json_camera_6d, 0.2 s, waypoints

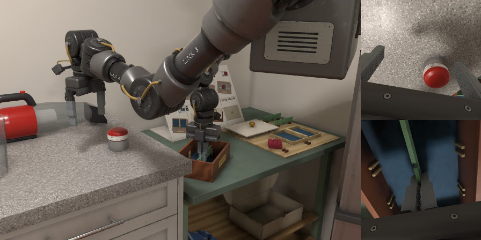R 79 131 1269, -1 95 31, 92 12 -37, 4. L -269 -12 1052, -1 95 31, 46 -27 85, 110. Base. Camera 1339, 1 -95 -31
{"right": {"position": [0.079, 0.131, 1.269], "rotation": [0.387, -0.281, 0.878, 0.922, 0.125, -0.366], "gripper": 0.004}, "left": {"position": [-0.269, -0.012, 1.052], "rotation": [-0.889, -0.150, 0.434, 0.459, -0.275, 0.845], "gripper": 0.110}, "base": [0.000, 0.000, 0.000]}

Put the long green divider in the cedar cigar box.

{"right": {"position": [0.078, 0.139, 1.272], "rotation": [0.387, -0.281, 0.878, 0.922, 0.127, -0.366], "gripper": 0.000}, "left": {"position": [-0.269, -0.012, 1.052], "rotation": [-0.889, -0.150, 0.434, 0.459, -0.275, 0.845], "gripper": 0.110}, "base": [0.000, 0.000, 0.000]}
